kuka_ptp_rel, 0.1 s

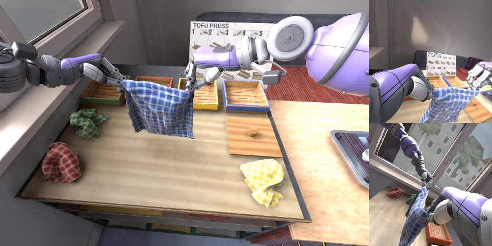R joints 116 50 -90 107 114 -32 -28, 515 -19 276, 10 39 -91, 32 86 40, 0, tips 15 47 123, 22 52 126, 3 47 125, -13 47 121. L joints 154 66 -142 111 -24 12 173, 528 165 276, -2 -75 -66, -99 12 -10, 0, tips 15 -44 124, 22 -52 126, 3 -46 123, -13 -47 122. Torso joints 404. Base. Head 0 50. Camera 172 0 540, 64 0 -77, 0 -100 0

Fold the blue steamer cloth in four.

R: PTP_REL {A1 2.66, A2 -2.10, A3 -2.01, A4 -1.52, A5 -3.13, A6 -1.63, A7 5.16}
R: GRIP(0.1)
L: PTP_REL {A1 -0.32, A2 -1.08, A3 0.11, A4 -0.73, A5 -0.01, A6 -1.41, A7 -0.15}
